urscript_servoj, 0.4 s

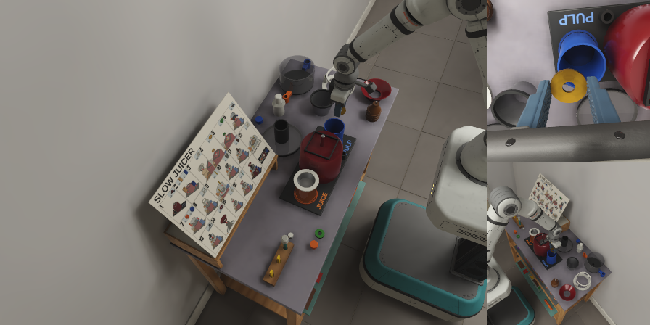R joints 7 28 117 0 35 -4, 521 -56 192, 0 0 -100, 4 100 0, 38. Torso joints 542. Camera 349 774 1177, 33 -43 -84, -89 -45 -12
servoj([0.1181, 0.4897, 2.0414, -0.0084, 0.6098, -0.0750])
rq_move(166)
set_torso([0.542])

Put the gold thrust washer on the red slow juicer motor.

servoj([-0.0715, 0.4224, 2.0033, -0.0005, 0.7163, 0.1072])
rq_move(189)
